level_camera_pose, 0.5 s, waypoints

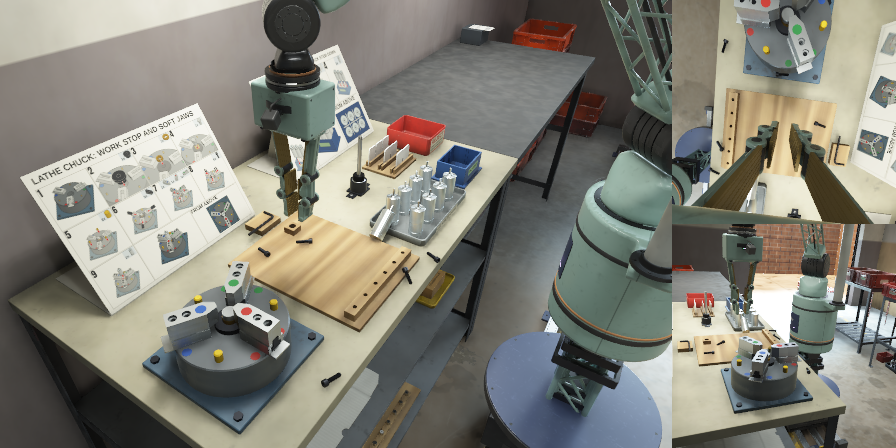R -70 512 774, -1 100 -1, -83 0 55, 22. Base. Camera 701, 0 58 81, 100 -1 0
R482628444499600499417500555022 B500500500

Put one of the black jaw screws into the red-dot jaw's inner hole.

R487643466500600500476500597022
